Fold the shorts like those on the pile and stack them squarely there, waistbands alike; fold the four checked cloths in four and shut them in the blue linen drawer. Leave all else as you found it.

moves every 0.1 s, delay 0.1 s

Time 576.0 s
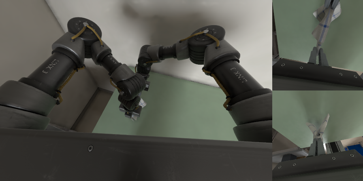C558 R507647326484587453595499468003e566554331 L497648297500600500595500468009e459550335 E503558

R501488500 L501489500
R501493500 L501493500
hold
hold
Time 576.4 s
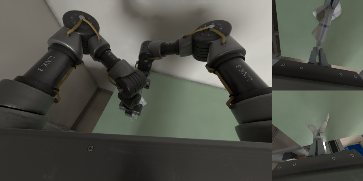C558 R508642326484587453595499468003e568551331 L498643297500600500595500468009e459546335 E503558

L500500500
hold
hold
hold
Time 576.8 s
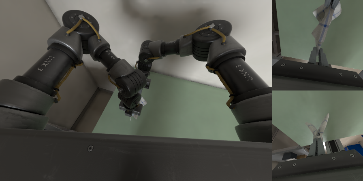C558 R508642326484587452595499468003e568551330 L498643297500600500595500468009e460546335 E503558

hold
hold
hold
hold
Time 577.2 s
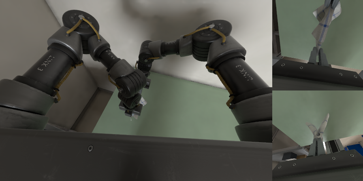C558 R508642326484587452595499468003e567551331 L498643297500600500595500468009e460546335 E503558

hold
hold
hold
hold
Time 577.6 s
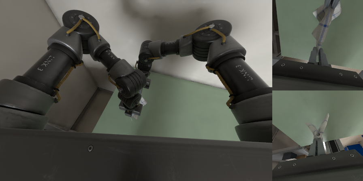C558 R508642326484587452595499468003e567551331 L498643297500600500595500468009e460546335 E503558

hold
hold
R500499499
R503499497500503500500 L501499499500503500500
R506499494500506500500 L502499498500506500500
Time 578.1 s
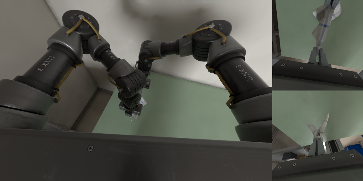C558 R508642326484587452595499468003e568551331 L498643297500600500595500468009e460546335 E503558

R510499492500508500500 L503499497500508500500
R512499490501510500500 L504499497500509500500
R513499489500511500500 L504499496500511500500
R513499488500512500500 L504498496500512500500
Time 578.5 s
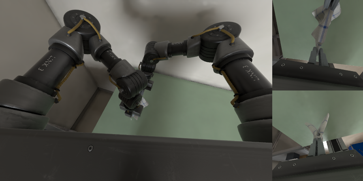C558 R511641323480587455591500458003e576552330 L499643296500600500591500459009e461546335 E503558

R513498488500512500500 L504498496500512500500
R514498488500513500500 L505498496500513500500
R515499487500513500500 L505499496500513500500
R516499487500514500500 L505499496500514500500
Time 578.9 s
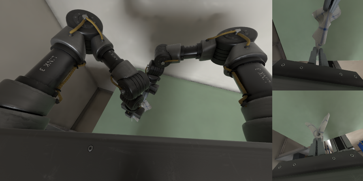C558 R516641319473587459583500444003e590555328 L500642295500600500583500444009e463546334 E503558

R516498487500514500500 L505498496500514499500
R516498487500513500500e531502490 L504498496500513499500
R515499488500512500500 L504498496500513500500
R514499489500512500500 L503499496500512500500
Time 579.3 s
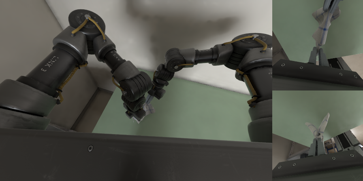C558 R522640314466587465571500429003e603557324 L502641294500600500571499430009e465545334 E503558

R513498490500511500500 L504498496501511500500
R512499490500510500500 L504499496501510500500
R510499491500509500500 L503499497500509500500
R508499492500508500500 L502499498500508500500
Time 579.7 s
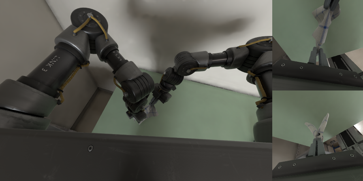C558 R528639310461587471559500420003e612557320 L504640292500600500559500419009e468544333 E503558

R505499496500505500500
L500500499500502500500
hold
hold
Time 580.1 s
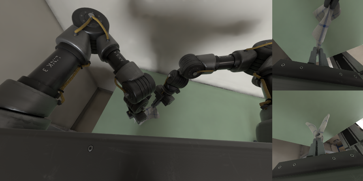C558 R530639308459587474553500415003e617558318 L504640291500600500553500415009e469544332 E503558

hold
hold
hold
B496500501
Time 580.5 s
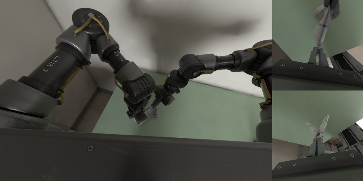C558 R530639308459587474553500415003e617558318 L504640291500600500553500415009e469544332 E503558

B488500504
B480500507
B472500510
B465500513
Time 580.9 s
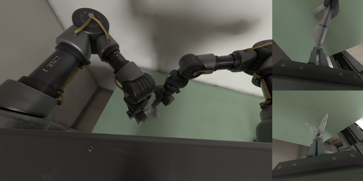C558 R530639307459587474553500415003e616558317 L504640291500600500553500415009e469544331 E503558

B458499515
B451499517
B446499517
B441499519
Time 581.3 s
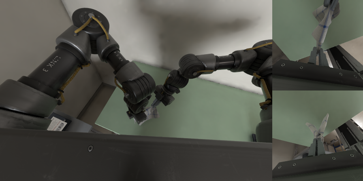C558 R530639307459587474553500415003e617558317 L504640291500600500553500415009e469544332 E503558

R500499498501500500500 L500499499 B436499522
B433499523
B431498524
B429498524
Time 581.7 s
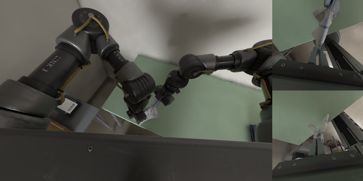C558 R530639307459587474553500415003e617558318 L504640291500600500553500415009e469544332 E503558

B428498523
B428499523
R500500499 B430499523
B431498523
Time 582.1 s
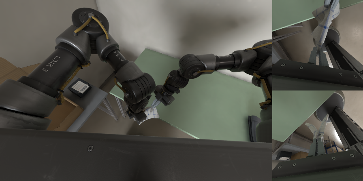C558 R530639307459587474553500415003e617558318 L504640291500600500553500415009e469544332 E503558

B433498524
B438499520
B443499518
R502500501 B447499518
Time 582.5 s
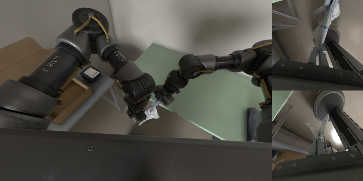C558 R530639308459588475553501415003e617558318 L505640292500600500553500415009e469544333 E503558

B453499516
B459499513
B467499511
B474500508
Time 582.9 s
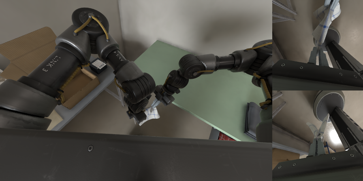C558 R530639308459588475553501415003e617558319 L504640292500600500553500415009e469544333 E503558

B481500505
B489500503
hold
B500500496
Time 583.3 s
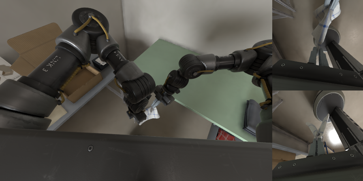C558 R530639308459588475553501415003e617558319 L504640292500600500553500415009e469544333 E503558

B501500489
B500500480
B500500472
B500500465
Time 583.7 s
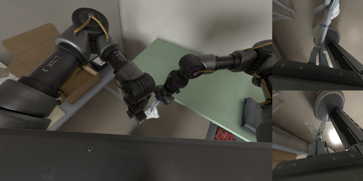C558 R530639307459587474553500415003e617558317 L505640291500600500553500415009e469544332 E503558

R501500499 L501500499 B500500459
B500500453
B500500446
R501500500500501500500 B500500441
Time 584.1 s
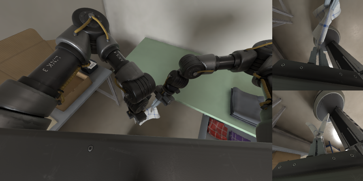C558 R530639307459587474553500415003e619558315 L505640291500600500553500415009e472544333 E503558

L501499499 B500500435
B500500431
B500500426
L500500500 B500500423
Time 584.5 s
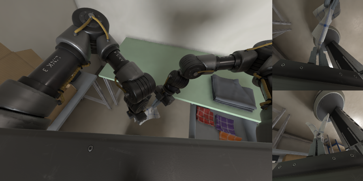C558 R530639308459587475553500415003e617558318 L505640291500600500553500415009e469544332 E503558

B500500420
B500500418
R501499499 B500500417
B500500415
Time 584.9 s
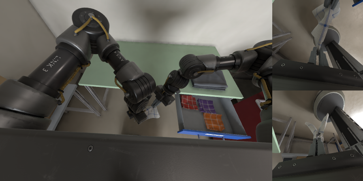C558 R530639307459587475553500415003e620558314 L505640291500600500553500415009e473544333 E503558

B500500415
B500500416
B500500418
B500500419
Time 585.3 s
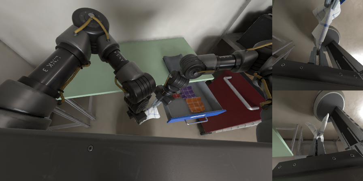C558 R530639307459587475553500415003e617558317 L505640291500600500553500415009e469544332 E503558

B500500420
B500500424
B500500428
B500500431
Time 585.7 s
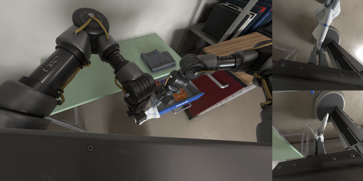C558 R530639307458587475553500415003e617558317 L505640291500600500553500415009e469544332 E503558

R499500500 B500500436
B500500441
B500500448
B500500453
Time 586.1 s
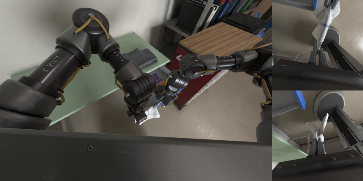C558 R530639308458587475553501415003e617558318 L505640291500600500553500415009e469544332 E503558

R499500500 B500500460
B500500467
B500500474
R499500500 L499500500 B500500481
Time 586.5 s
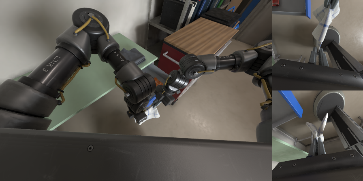C558 R530639308458587475553501415003e618558317 L505640292500600500553500415008e470544333 E503558

B500500489
hold
B507500502
R499500500 L499500500 B518500508
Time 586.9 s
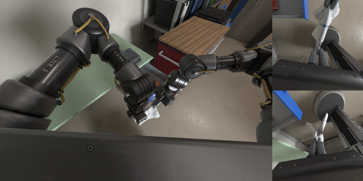C558 R530639308458587475553501415003e617558318 L505640292500600500553500415008e469544332 E503558

B530500514
B541500519
B551501523
R499500503499499500500 B558501527
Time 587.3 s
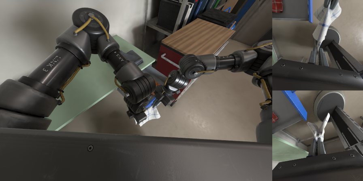C558 R530639308459588475553501415003e617558319 L504640292500600501553500415008e469544333 E503558

B562501527
B565501528
L499500500 B565502529
B563502528
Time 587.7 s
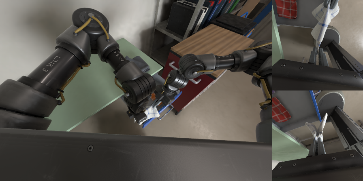C558 R530639308459587474553500415003e617558318 L505640292500600500553500415009e469544333 E503558

B557501523
B550501520
R500499497 B540501517
B530500513
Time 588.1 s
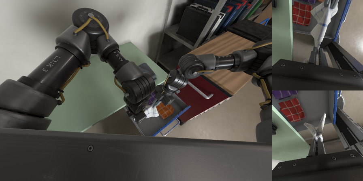C558 R530639307459587474553500415003e616558319 L504640291500600500553500415009e468544333 E503558

B519500507
hold
hold
hold
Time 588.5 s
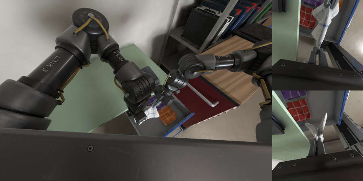C558 R530639307459587474553500415003e617558317 L504640291500600500553499415009e469544331 E503558

hold
hold
hold
hold
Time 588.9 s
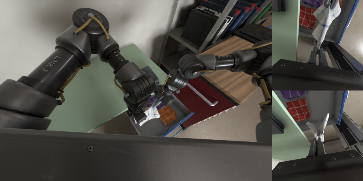C558 R530639308459587474553500415003e617558318 L504640292500600500553500415009e469544333 E503558

hold
hold
hold
hold
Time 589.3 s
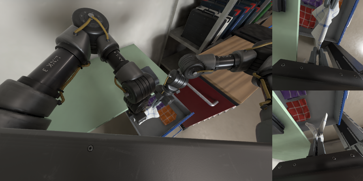C558 R530639308459587474553500415003e617558318 L504640292500600500553500415009e469544333 E503558

hold
hold
hold
hold
